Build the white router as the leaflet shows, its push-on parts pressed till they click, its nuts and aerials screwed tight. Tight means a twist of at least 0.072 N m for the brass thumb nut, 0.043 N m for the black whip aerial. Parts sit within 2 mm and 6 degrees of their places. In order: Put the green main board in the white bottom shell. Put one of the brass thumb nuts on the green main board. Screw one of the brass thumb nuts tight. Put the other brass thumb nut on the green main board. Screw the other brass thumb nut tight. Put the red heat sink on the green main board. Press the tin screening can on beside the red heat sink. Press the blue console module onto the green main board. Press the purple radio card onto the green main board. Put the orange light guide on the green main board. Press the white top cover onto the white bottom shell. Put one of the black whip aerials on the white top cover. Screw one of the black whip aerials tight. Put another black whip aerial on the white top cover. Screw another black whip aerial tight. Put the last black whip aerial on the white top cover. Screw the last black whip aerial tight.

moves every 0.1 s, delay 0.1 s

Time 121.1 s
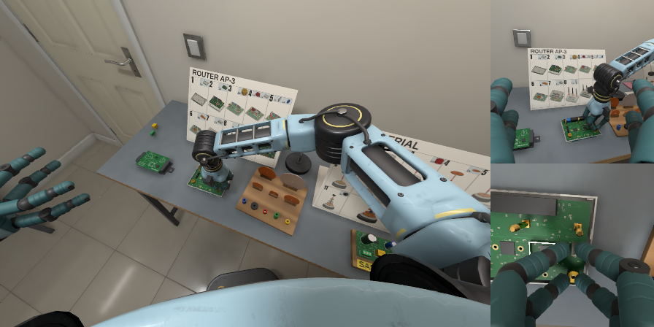C554 R477643330501600508600499493004t519490631i519510631m481510631r481490631e548562312 L416569293560507580580493440112t519566631i519434631m481434631r481566631e421609200

R490499496500420501500
R491499494500419501500
R492499492500419501500
R494499490500419501500
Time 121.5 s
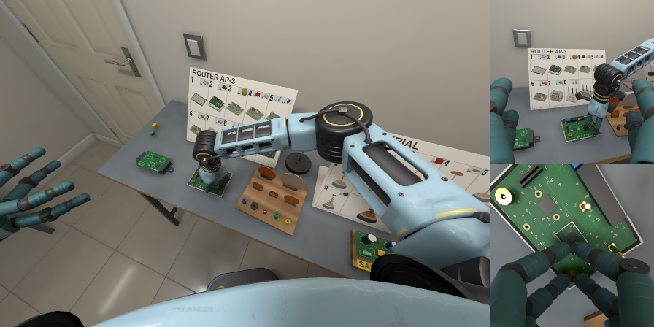C554 R474642329494600506570500571004t519490631i519510631m481510631r481490631e548562312 L416569293560507580580493440112t519566631i519434631m481434631r481566631e421609200

R496500489500420501500
R499500488500420501500
R501500488500420500500
R504499488500420500500
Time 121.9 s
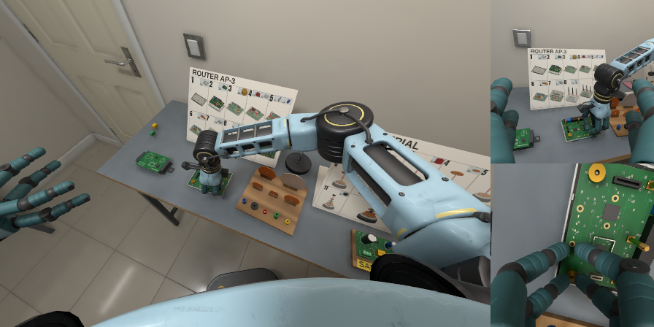C554 R473642326491600499492500600004t519490631i519510631m481510631r481490631e549562312 L416569293560507580580493440112t519566631i519434631m481434631r481566631e421609200

R506500489500419500500
R508501490500420500500
R507503492499434500500
R505504495499458500500
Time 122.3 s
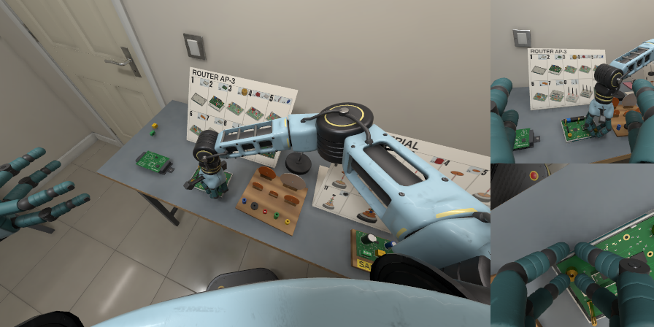C554 R474643323495600493421500561004t519490631i519510631m481510631r481490631e549563312 L416569293560507580580493440112t519566631i519434631m481434631r481566631e421609200

R503504497499479500500
hold
Rr500500501
hold
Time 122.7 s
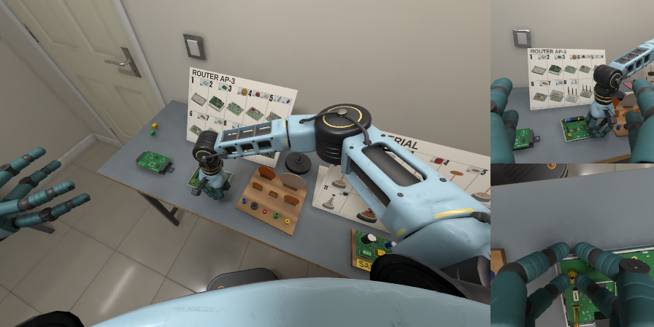C554 R475643322496600492411500546004t519490631i519510631m481510631r481490630e548563313 L416569294560507580580493440112t519566631i519434631m481434631r481566631e421609200

hold
R501503500500504501500r500500501
R498503501500524501500e501499500
R496503504500547500500m500500501
R494503507500567500500
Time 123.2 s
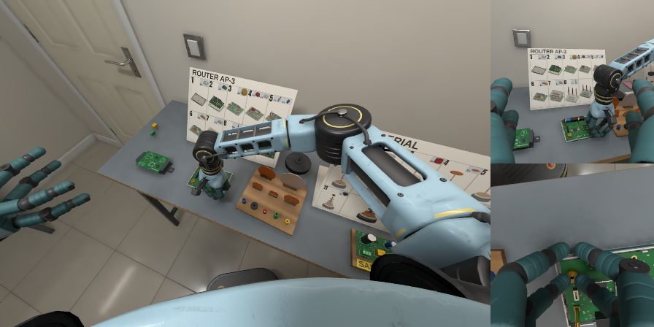C554 R475643323495600493417500555004t519490631i519510631m481510631r481491631e548563313 L416569294560507580580493440112t519566631i519434631m481434631r481566631e421609200

R494503509500576500500
R496503510500580501500m500499500
R498503511500581501500r500500501
R501503511501582501500
